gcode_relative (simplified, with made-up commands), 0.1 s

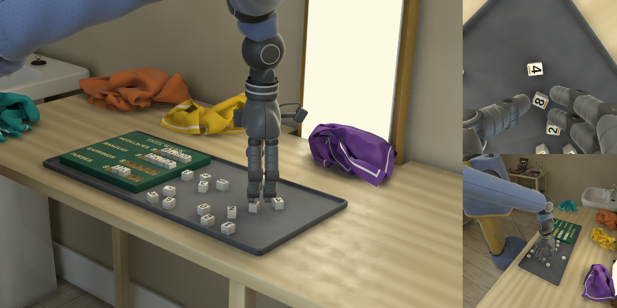R 520 -628 53, 0 0 -100, -92 -39 0, 22, tips 0 -23 177, 15 21 178, -15 21 178. Base. Camera -769 -947 629, 90 26 -36, 29 -96 2

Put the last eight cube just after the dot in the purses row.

G91 G1 X-0.2 Y-0.8 Z-2.7 A0.0 B0.0 C0.0 S24.7
M100 (thumb) 0.0 -2.5 0.0
M100 (index) 0.0 2.1 -0.1
M100 (middle) 0.0 1.9 0.1
